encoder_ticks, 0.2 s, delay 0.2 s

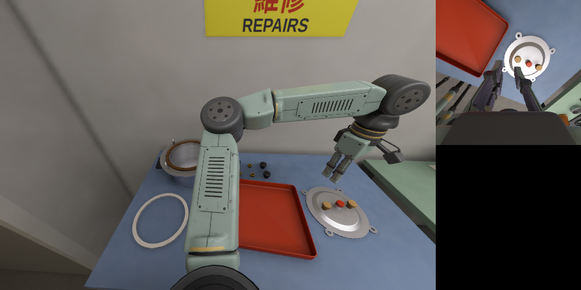R joints 0 114 78 95 65 99 59, 532 -387 213, 0 0 -100, 38 -92 0, 23. Torso joints 619. Base. Camera 243 -4 562, 79 -4 -61, -5 -100 0
2043,3341,2936,3126,2793,3173,2718,23,619,0,0,2048

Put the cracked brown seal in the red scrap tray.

1826,3343,2873,3258,2756,3173,2616,23,619,0,0,2048
